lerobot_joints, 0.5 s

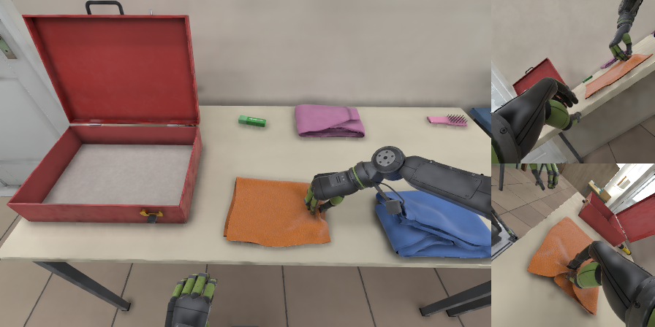R joints 65 54 -89 85 125 -52 -81, 449 -196 33, 0 15 -99, 2 99 15, 1, tips 17 38 125, 22 54 127, 9 54 126, -12 47 122, -28 49 109. L joints 5 42 -97 126 -83 -85 96, 240 77 43, 71 -13 -69, -69 11 -72, 18, tips 15 -31 124, 21 -63 125, 4 -63 125, -13 -64 122, -28 -66 109. Torso joints 424. Base. Head 0 48. Camera 100 -1 612, 67 0 -74, 0 -100 0
{"right_j1.pos": 64.7, "right_j2.pos": 53.9, "right_j3.pos": -88.8, "right_j4.pos": 85.2, "right_j5.pos": 125.3, "right_j6.pos": -51.5, "right_j7.pos": -81.0, "right_grip.pos": 1, "right_thumb_x.pos": 16.8, "right_thumb_y.pos": 38.2, "right_thumb_z.pos": 124.8, "right_index_x.pos": 21.6, "right_index_y.pos": 54.4, "right_index_z.pos": 126.7, "right_middle_x.pos": 9.1, "right_middle_y.pos": 53.8, "right_middle_z.pos": 126.0, "right_ring_x.pos": -12.1, "right_ring_y.pos": 46.8, "right_ring_z.pos": 122.2, "right_little_x.pos": -27.8, "right_little_y.pos": 48.7, "right_little_z.pos": 109.3, "left_j1.pos": 5.3, "left_j2.pos": 42.2, "left_j3.pos": -97.5, "left_j4.pos": 126.2, "left_j5.pos": -83.3, "left_j6.pos": -84.8, "left_j7.pos": 96.4, "left_grip.pos": 18, "left_thumb_x.pos": 15.3, "left_thumb_y.pos": -30.6, "left_thumb_z.pos": 124.0, "left_index_x.pos": 21.0, "left_index_y.pos": -63.1, "left_index_z.pos": 125.2, "left_middle_x.pos": 3.8, "left_middle_y.pos": -63.4, "left_middle_z.pos": 125.1, "left_ring_x.pos": -12.6, "left_ring_y.pos": -63.5, "left_ring_z.pos": 121.9, "left_little_x.pos": -28.0, "left_little_y.pos": -65.5, "left_little_z.pos": 108.8, "t1.pos": 424.4, "forward.pos": 0.0, "left.pos": 0.0, "turn_left.pos": 0.0, "pan.pos": 0.1, "tilt.pos": 47.9}

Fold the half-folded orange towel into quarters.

{"right_j1.pos": 65.1, "right_j2.pos": 53.4, "right_j3.pos": -89.2, "right_j4.pos": 85.1, "right_j5.pos": 124.4, "right_j6.pos": -51.3, "right_j7.pos": -80.0, "right_grip.pos": 15, "right_thumb_x.pos": 15.1, "right_thumb_y.pos": 26.2, "right_thumb_z.pos": 123.3, "right_index_x.pos": 22.0, "right_index_y.pos": 70.7, "right_index_z.pos": 125.7, "right_middle_x.pos": 4.1, "right_middle_y.pos": 72.6, "right_middle_z.pos": 125.5, "right_ring_x.pos": -13.7, "right_ring_y.pos": 75.5, "right_ring_z.pos": 123.3, "right_little_x.pos": -29.5, "right_little_y.pos": 75.2, "right_little_z.pos": 110.4, "left_j1.pos": 5.3, "left_j2.pos": 42.1, "left_j3.pos": -97.5, "left_j4.pos": 126.2, "left_j5.pos": -83.3, "left_j6.pos": -84.8, "left_j7.pos": 96.4, "left_grip.pos": 19, "left_thumb_x.pos": 15.4, "left_thumb_y.pos": -30.4, "left_thumb_z.pos": 124.0, "left_index_x.pos": 21.0, "left_index_y.pos": -63.2, "left_index_z.pos": 125.1, "left_middle_x.pos": 3.9, "left_middle_y.pos": -63.2, "left_middle_z.pos": 125.1, "left_ring_x.pos": -12.6, "left_ring_y.pos": -64.0, "left_ring_z.pos": 121.9, "left_little_x.pos": -27.9, "left_little_y.pos": -65.6, "left_little_z.pos": 108.7, "t1.pos": 424.4, "forward.pos": 0.2, "left.pos": 0.0, "turn_left.pos": 0.0, "pan.pos": 0.1, "tilt.pos": 47.9}
